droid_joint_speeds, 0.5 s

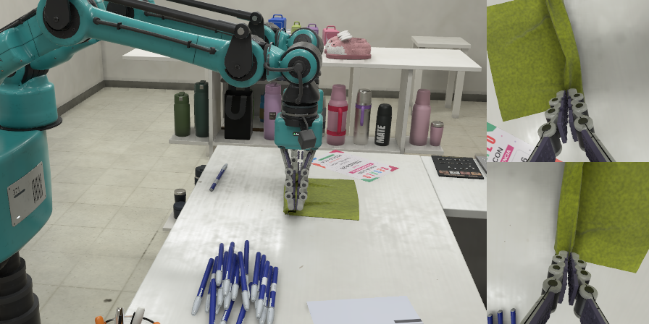R joints 4 62 102 0 90 -94, 767 -232 952, 0 -1 -100, 100 0 0, 2. L joints -12 66 99 18 86 -79, 767 -57 954, 0 -32 -95, -100 0 0, 2. Torso joints 166. Camera 801 -1243 1402, -12 93 -35, 99 13 1

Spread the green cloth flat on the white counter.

[0.00, 0.05, 0.01, 0.00, 0.00, 0.00, 0.98, 0.00, 0.05, 0.00, 0.00, 0.00, 0.00, 0.97, 0.000]
